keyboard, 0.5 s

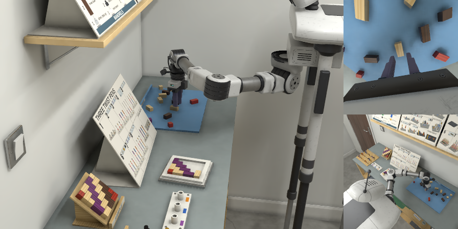R 33 869 1971, 1 100 0, 45 0 89, 31. Base. Camera 1780, 0 43 90, 100 -1 0

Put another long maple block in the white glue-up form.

> f16
